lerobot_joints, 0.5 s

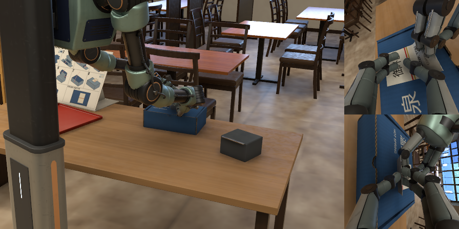R joints 14 -7 63 58 -52 -67, 591 -3 107, 49 74 -46, 49 21 84, 0, tips 0 -9 145, 12 6 146, -12 4 145. L joints 31 -5 44 48 -58 -21, 637 28 98, 33 -70 -63, -92 -11 -36, 8, tips 0 12 144, 12 -14 147, -12 -14 147. Torso joints 866. Base. Camera -816 -1182 715, 71 62 -33, 66 -75 3
{"right_j1.pos": 13.9, "right_j2.pos": -7.2, "right_j3.pos": 63.3, "right_j4.pos": 57.5, "right_j5.pos": -52.0, "right_j6.pos": -67.0, "right_grip.pos": 0, "right_thumb_x.pos": 0.0, "right_thumb_y.pos": -9.4, "right_thumb_z.pos": 145.1, "right_index_x.pos": 11.5, "right_index_y.pos": 6.2, "right_index_z.pos": 145.6, "right_middle_x.pos": -11.5, "right_middle_y.pos": 3.5, "right_middle_z.pos": 145.2, "left_j1.pos": 31.2, "left_j2.pos": -4.8, "left_j3.pos": 43.6, "left_j4.pos": 48.4, "left_j5.pos": -58.0, "left_j6.pos": -21.4, "left_grip.pos": 7, "left_thumb_x.pos": 0.0, "left_thumb_y.pos": 11.6, "left_thumb_z.pos": 144.0, "left_index_x.pos": 11.5, "left_index_y.pos": -13.6, "left_index_z.pos": 146.7, "left_middle_x.pos": -11.5, "left_middle_y.pos": -13.7, "left_middle_z.pos": 146.6, "t1.pos": 866.5, "forward.pos": 0.0, "left.pos": 0.0, "turn_left.pos": 0.0}

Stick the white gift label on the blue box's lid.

{"right_j1.pos": 14.0, "right_j2.pos": -7.1, "right_j3.pos": 63.7, "right_j4.pos": 57.6, "right_j5.pos": -52.4, "right_j6.pos": -66.8, "right_grip.pos": 10, "right_thumb_x.pos": 0.0, "right_thumb_y.pos": -17.4, "right_thumb_z.pos": 145.0, "right_index_x.pos": 11.5, "right_index_y.pos": 14.9, "right_index_z.pos": 146.6, "right_middle_x.pos": -11.5, "right_middle_y.pos": 14.6, "right_middle_z.pos": 146.1, "left_j1.pos": 31.7, "left_j2.pos": -4.8, "left_j3.pos": 41.6, "left_j4.pos": 48.5, "left_j5.pos": -56.9, "left_j6.pos": -22.3, "left_grip.pos": 18, "left_thumb_x.pos": 0.0, "left_thumb_y.pos": 25.6, "left_thumb_z.pos": 148.8, "left_index_x.pos": 11.5, "left_index_y.pos": -13.9, "left_index_z.pos": 146.8, "left_middle_x.pos": -11.5, "left_middle_y.pos": -14.0, "left_middle_z.pos": 146.7, "t1.pos": 866.0, "forward.pos": 0.0, "left.pos": -0.1, "turn_left.pos": 0.0}
